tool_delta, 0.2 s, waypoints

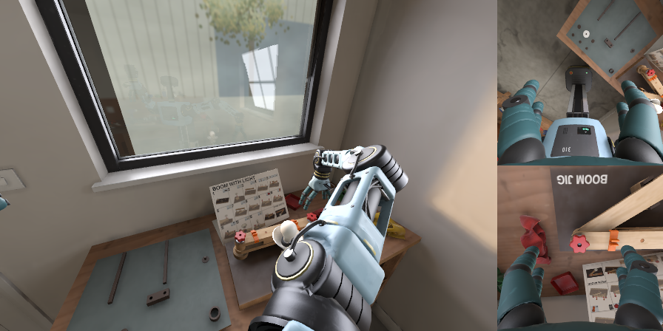R 306 485 608, 0 100 0, -95 0 -31, 112, tips 19 -66 131, 19 66 131, -19 66 131, -19 -66 131. L -344 121 104, 0 100 0, 46 0 89, 112, tips 19 66 131, 19 -66 131, -19 -66 131, -19 66 131. Base. Camera 1524, 0 44 90, 100 0 0

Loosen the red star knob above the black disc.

R499500506500500500494t500505500i500495500m500495500r500505500 L500500500500500500500
